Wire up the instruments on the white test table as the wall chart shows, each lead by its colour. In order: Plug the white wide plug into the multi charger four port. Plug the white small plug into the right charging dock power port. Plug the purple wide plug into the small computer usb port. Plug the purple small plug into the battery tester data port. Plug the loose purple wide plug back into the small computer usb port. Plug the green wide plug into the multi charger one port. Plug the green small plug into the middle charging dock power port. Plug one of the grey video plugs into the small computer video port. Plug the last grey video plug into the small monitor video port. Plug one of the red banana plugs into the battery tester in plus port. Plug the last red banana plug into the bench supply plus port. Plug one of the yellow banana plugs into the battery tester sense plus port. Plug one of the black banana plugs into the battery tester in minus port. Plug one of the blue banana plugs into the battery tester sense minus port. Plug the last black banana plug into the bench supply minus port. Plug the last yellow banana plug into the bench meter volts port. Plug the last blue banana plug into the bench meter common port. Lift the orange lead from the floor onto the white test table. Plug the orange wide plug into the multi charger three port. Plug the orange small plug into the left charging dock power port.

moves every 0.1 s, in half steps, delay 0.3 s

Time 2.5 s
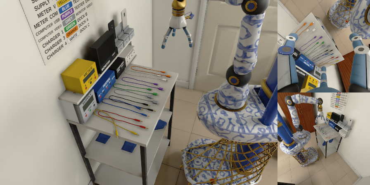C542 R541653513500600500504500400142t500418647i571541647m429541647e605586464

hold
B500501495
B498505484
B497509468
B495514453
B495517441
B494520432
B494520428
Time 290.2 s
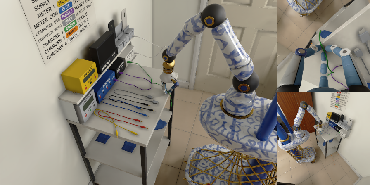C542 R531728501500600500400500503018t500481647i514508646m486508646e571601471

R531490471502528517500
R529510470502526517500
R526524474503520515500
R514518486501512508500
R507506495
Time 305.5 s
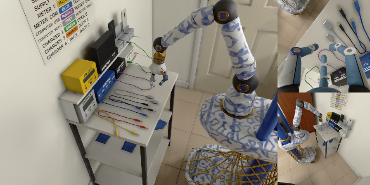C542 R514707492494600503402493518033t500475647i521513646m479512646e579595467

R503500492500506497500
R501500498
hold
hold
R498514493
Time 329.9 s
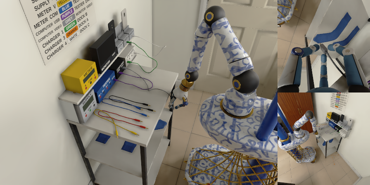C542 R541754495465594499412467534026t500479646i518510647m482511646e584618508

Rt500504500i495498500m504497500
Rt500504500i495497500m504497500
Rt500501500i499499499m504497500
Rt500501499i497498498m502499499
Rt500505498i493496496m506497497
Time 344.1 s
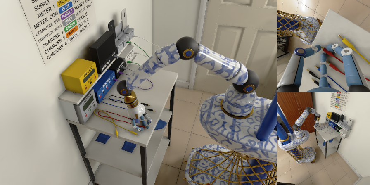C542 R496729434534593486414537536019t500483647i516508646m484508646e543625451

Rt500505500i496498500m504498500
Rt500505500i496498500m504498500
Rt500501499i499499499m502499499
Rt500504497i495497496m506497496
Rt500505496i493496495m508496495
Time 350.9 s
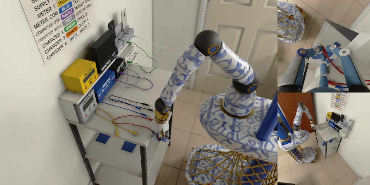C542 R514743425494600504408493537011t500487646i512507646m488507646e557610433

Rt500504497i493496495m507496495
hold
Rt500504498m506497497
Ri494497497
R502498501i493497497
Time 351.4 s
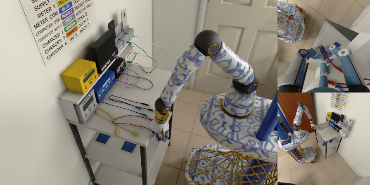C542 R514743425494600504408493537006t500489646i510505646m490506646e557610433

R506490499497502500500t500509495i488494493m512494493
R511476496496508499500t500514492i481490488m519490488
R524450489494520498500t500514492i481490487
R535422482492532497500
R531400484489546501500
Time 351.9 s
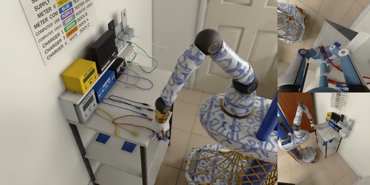C542 R515741425494600503408493539005t500490645i510505646m490506646e558609434

R513390493485556509500
R487400507483564515500
R464418520482566519500
R442440531483566522500
R430458539483566522500
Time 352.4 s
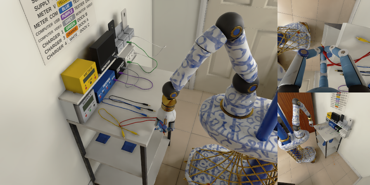C542 R520721422491600497425496566004t500491645i509505645m490505645e576596437

R421476547483564525500
R415490552483564528500
R414498557482564529500
R413504561482562532500
R416508564483560535500
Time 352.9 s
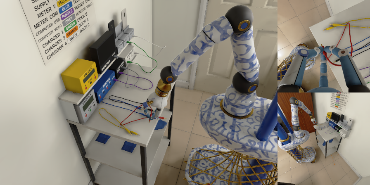C542 R502706431466594493481501598004t500491645i509505645m490505645e584592441

R418510565481560536500
R425510565481560536500
R432510563481560536500
R437510563479558537500
R442512564474556538500i481491488m519491488
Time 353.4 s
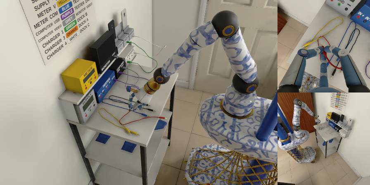C542 R479707447440580503534521592004t500491645i509505645m490505645e573597443

R447516563470552540500e448540543
R451520558468550541500
R452526554463544540500
R453534552462540538500
R456538549459538539500
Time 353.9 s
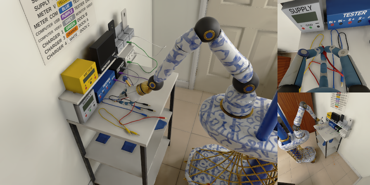C542 R463710464424561522561555557004t500491645i509505645m490505645e560605450

R457542545458536540500
R460540540459530539500
R465534534464524535500
R475524521473516527500
R484516513482508519500
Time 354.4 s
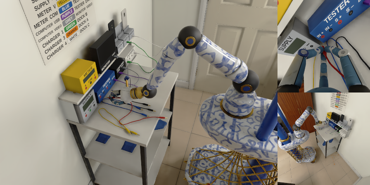C542 R450719478416544533549587508004t500491645i509505645m490505645e547621464

R493508505490504510500
hold
Rm520492488
R498498499502498501500
hold
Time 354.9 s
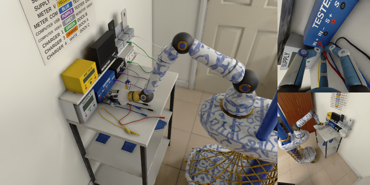C542 R445723483413536535533593487004t500491645i509505645m490505645e543632473

R500500500
hold
hold
hold
R494502498500500503500
R487504497502500507500t500512493i480491487
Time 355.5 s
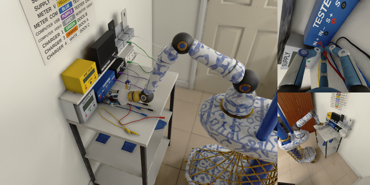C542 R445723483413535534533594487004t500491645i509505646m491506645e543633473

R484506498504500508500e490528510
R487504500504502508500e493526515
R489502504
R489500504500500503500
R489498504
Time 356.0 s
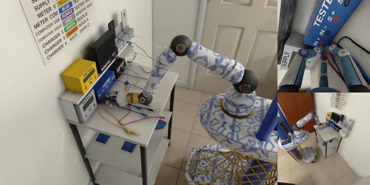C542 R443724482412531535529595489004t500491645i509505645m490506645e541636474

R492500504
R493500502
hold
hold
hold
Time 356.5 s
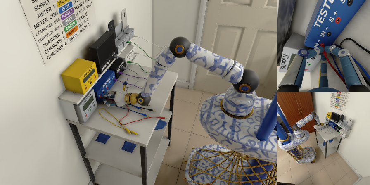C542 R440724483411529536527596489004t500491645i509505645m490506645e540639475

R495500503t500517490i473487480m526488481
R491500505t500519489i472486478m528487479
R488498506m528486478
R487500507t500518489i472486477
R488500506
R485500506
R484500508
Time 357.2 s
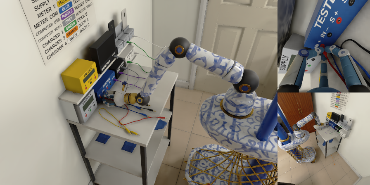C542 R439724484411529536527596489003t500492645i509506645m491506645e540640475

R483500509
R483500509
hold
Rt500519488i473484479m526484479
hold
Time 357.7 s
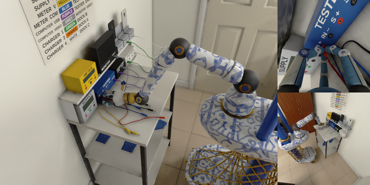C542 R437724484411529536527596489003t500493644i509506645m491506645e540640475

hold
R492500504t500515490i478487484m522487484
R496500502t500506497i491495495m509495495
R497498500t500499500i500501500m500500501
R500498500t500499500i501501500m499500500
R501498498t500498500m499501500
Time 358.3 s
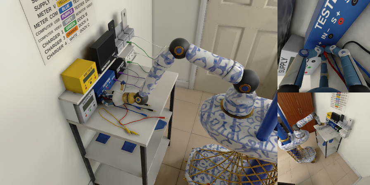C542 R437724484411529536527596489003t500493644i509506645m491506645e540640475

R505498497t500498500i501500500m499501499
R512496494t500494500i504502499m496502499
R519494492t500492501i506503500m494503500
R526492490t500492501i506503500m495502501
R533490488501498498500t500495501i503502501
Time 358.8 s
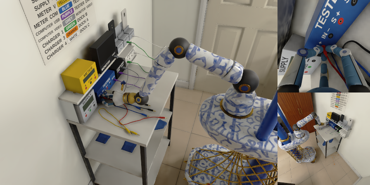C542 R438723484411529536527596489010t500489645i512508646m488508646e540640475

R534484486507492491500
R535476485518484481500t500499501i500500501
R541462481529472470500
R548452475537462460500
R551454471542456457500m499500500
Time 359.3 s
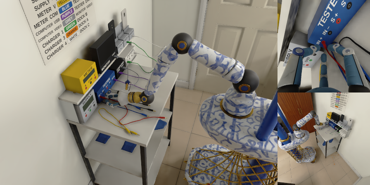C542 R445721481411530534530595492024t500480646i518511646m483510646e543634475

R549462470545456459500
R548472469544454461500
R549480467544452461500e547444453
R553486466543452462500
R556492465543450462500
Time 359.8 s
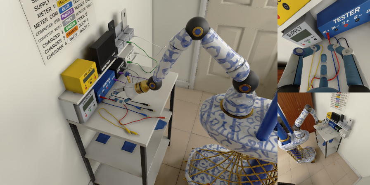C542 R458711473416551517553574541024t500480647i518510647m482510646e555613469

R557496466543450462500
R559498465541448464500
R561498462540448466500
R566500463539446464500
R566502463539446464500
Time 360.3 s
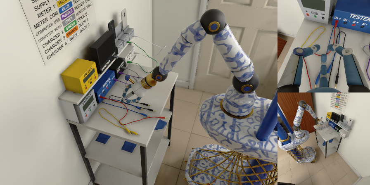C542 R473709464431572507542532585024t500480647i518510647m482510646e567601458

R567502464539444464500
R567502464539444464500
R567502467539444464500
R566504468539446464500
R568506470539446464500
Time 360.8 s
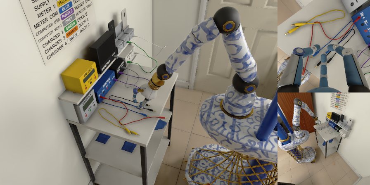C542 R491709455452587506498491600024t500480647i518510647m482510646e576595448

R564508471539446467500e511496480
R560512473539444467500e502500481
R553520478540444466500e493508474
R549528480540446466500
R544534484541446468500
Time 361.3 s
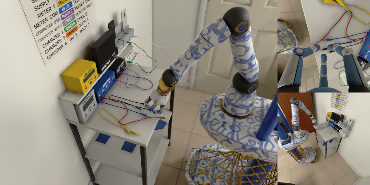C542 R508711448471594518451469581024t500480647i518510647m482510646e582593440

R538538487541446468500
R529538490534454473500
R519532492525464479500
R514522496517476485500
R508514499510486490500
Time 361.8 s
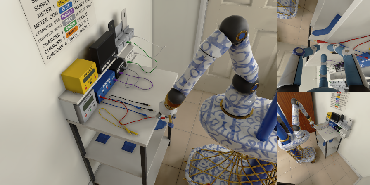C542 R521719444483589543409469528024t500480647i518510647m482510646e578596431

R503506500505494497500
R500502500501498498500
hold
hold
R497504500511498493500
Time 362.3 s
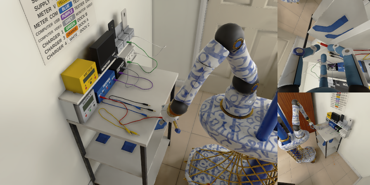C542 R524723443484585551403476510024t500480647i518510647m482510646e573600425

R494508501521494486500
R490514500531492481500
R492516501536490477500
R490516503537490476500
R492516504537490476500
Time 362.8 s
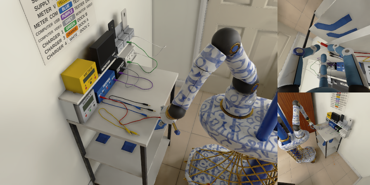C542 R523725444488580558402482505024t500480647i518510647m482510646e570603423

R492516507537490476500
R492518507537490476500
R493518509537492476500
R494518513532492479500
R494518521520494488500
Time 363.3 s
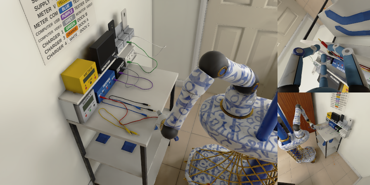C542 R521728445498558581400504494024t500480647i518510647m482510646e559618411

R496516525
R498512522
R500508516
hold
hold
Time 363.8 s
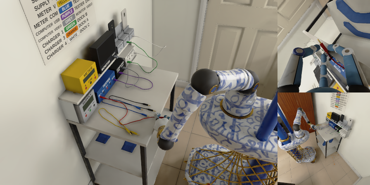C542 R520733450500542591402518492024t500480647i518510647m482510646e553632405

hold
hold
hold
hold
hold
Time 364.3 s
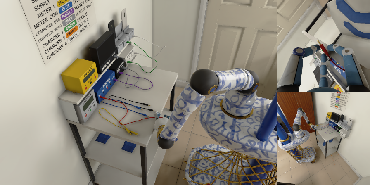C542 R520733451500542591402518492024t500480647i518510647m482510646e552633405

R500504503508500503500t500504500i496498500m503499501
R501508506515502507500t500505500i495497500m504498501
Rt500506500m504498500
R502502501504500501500t500506500i495497500m505497500
Rt500506500i495497500m505497500
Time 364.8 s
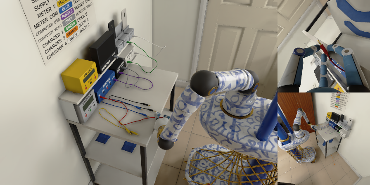C542 R520734452499539592402517492021t500482647i516510647m483510647e552634405

Rt500506500i495497500m503498500
Rt500506500i495497500m501500499
Rt500505500i495497500
Rt500501499i498498499m504498498
Rt500503497i496497496m508496497
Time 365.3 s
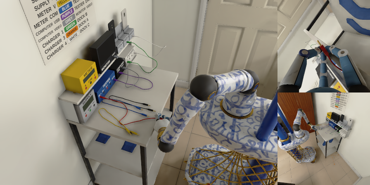C542 R520734452499535593401516493007t500491647i509506647m487507648e552637402

Ri496497496
Rt500504498i495497497m508497497
Ri495496497m508497496
Rt500504498i495496497m509497496
Rt500504498i494495497
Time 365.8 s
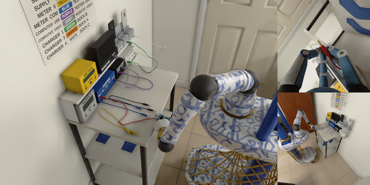C542 R520734452499535594401516493002t500494646i506505646m488505647e552637402

Rm509497496
Rt500502499i497497498m506499497
hold
Rt500502499
Rt500501499i498497498
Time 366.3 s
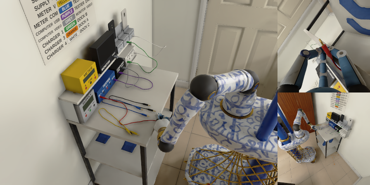C542 R520734452499535594401516493001t500494646i506505646m488505647e552637402

hold
hold
hold
hold
hold
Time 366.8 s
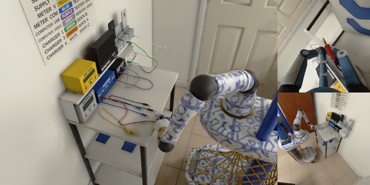C542 R520734452499535594401516493002t500494646i506505646m488505647e552637402

hold
hold
R505502497
R509500495
R513500493
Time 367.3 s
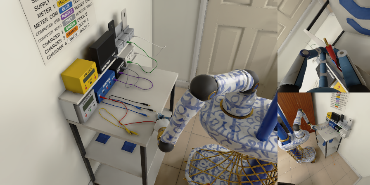C542 R520734452499535594401516493002t500493646i506505646m488505647e552637402

R515498491i497498498m503499499
R515498491t500500501i500500501m500500502
R513498493t500502501i498498501m502499502
R508500496m503498500
Ri497497499m505497499
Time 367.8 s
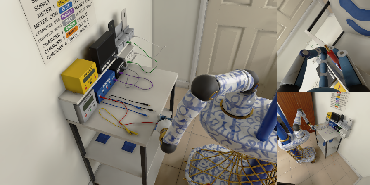C542 R522734451499536593401516493000t500493646i506505646m492505645e553637402

Rt500504498i495496497m506497497
Rt500506497i493495496m506497497
hold
R501498498499500502500t500503498i496497497m504498497
R500496497496502502500t500495499i503501499m498502499
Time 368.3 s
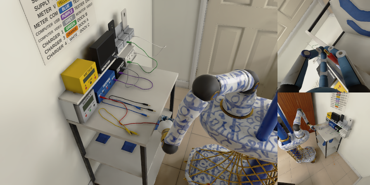C542 R524734450499536593401516493000t500493647i506505648m493504647e553636401

R497496495492504504500t500487499i510505499m491505499
R496496492486506504500t500487500i511506500m490506500
R497492488477508507500i509505500
R495490483467510509500
R494490482460514512500
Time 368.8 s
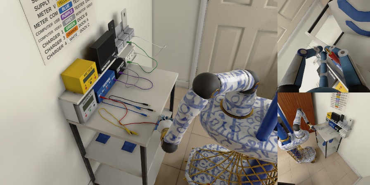C542 R524734449500539592401513495011t500485646i511507646m488507646e554635402

R494490482453516514500
R494488485446518516500
R496490486442520515500
R496490489441520517500
R496492492441522517500
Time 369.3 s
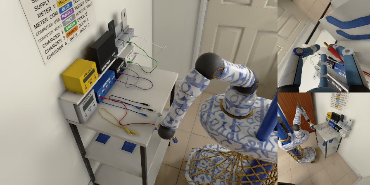C542 R523732444504568573400503503025t500480647i518511647m482510647e556621412

R499492494442520515500
R499494494443518516500
R498496496449518516500
R498496496454516512500
R498496499468510508500
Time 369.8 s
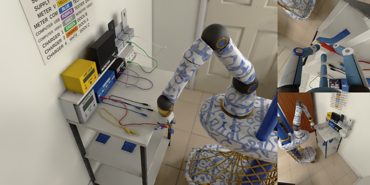C542 R522731440501596529402495522025t500480647i518511647m482510647e564605434

hold
hold
hold
hold
hold
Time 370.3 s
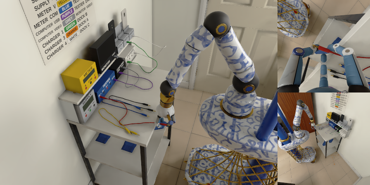C542 R521730438495600503405494532025t500480647i518511647m482510647e568600449

hold
hold
R500500500
hold
hold
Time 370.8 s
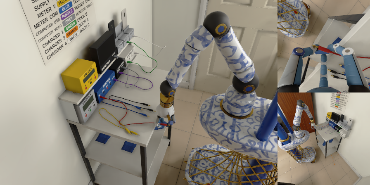C542 R521730439495600502405495532025t500480647i518511647m482510647e568600449

hold
hold
R504502498
R508504496
R511506493
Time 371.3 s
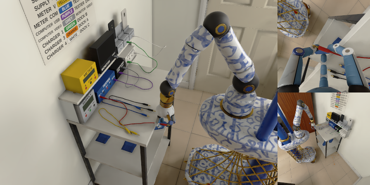C542 R521730439495600502405495532025t500480647i518511647m482510647e568600449

R513508493
R512506494
R509504495
hold
R501502498
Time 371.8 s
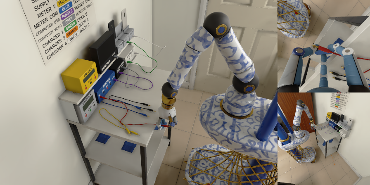C542 R524732437495600503405495532025t500480647i518511647m482510647e568600448

hold
hold
R500498500t500497500i502501500m498501500
R502498501497500500500t500492500i507504500m493504500
R500498500t500489500i509505500m490506500
